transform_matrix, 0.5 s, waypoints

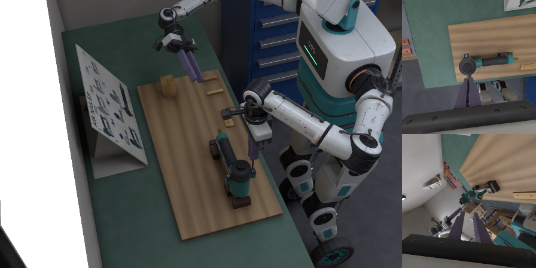R 510 -99 252, -15 94 -31, -70 -32 -63, 26. L 436 264 245, 0 0 -100, 2 -100 0, 3. Base. Camera 817 1168 1487, -16 -63 -76, -96 27 -3
right matrix: 0.696 -0.703 -0.147 0.510 -0.126 -0.321 0.939 -0.099 -0.707 -0.634 -0.312 0.252; gripper: 0.026
left matrix: 1.000 0.024 0.001 0.436 0.024 -1.000 0.005 0.264 0.001 -0.005 -1.000 0.245; gripper: 0.003
base: 0.000 0.000 0.000

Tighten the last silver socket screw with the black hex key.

right matrix: 0.696 -0.703 -0.147 0.510 -0.126 -0.321 0.939 -0.099 -0.707 -0.635 -0.312 0.252
left matrix: 0.999 -0.053 0.000 0.436 -0.053 -0.999 0.000 0.264 0.000 0.000 -1.000 0.252; gripper: 0.004
